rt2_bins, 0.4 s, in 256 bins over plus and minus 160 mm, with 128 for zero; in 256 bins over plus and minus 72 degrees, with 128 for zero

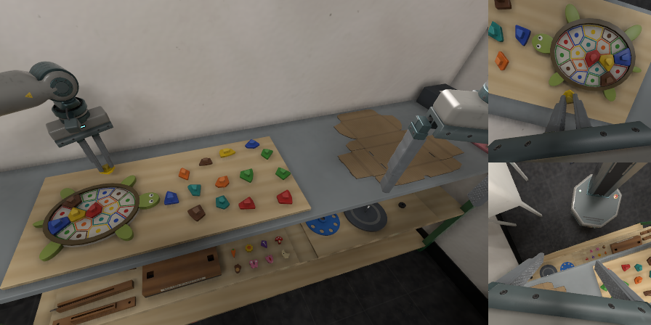R 439 -242 263, 0 0 -100, 0 100 0, 128. L 528 517 80, 1 0 -100, -78 63 0, 17. Base. Camera 135 17 574, 69 14 -71, 20 -98 0

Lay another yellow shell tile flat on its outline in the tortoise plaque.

0 128 128 128 128 128 128 0 73 95 127 128 128 120 255 128 128 128
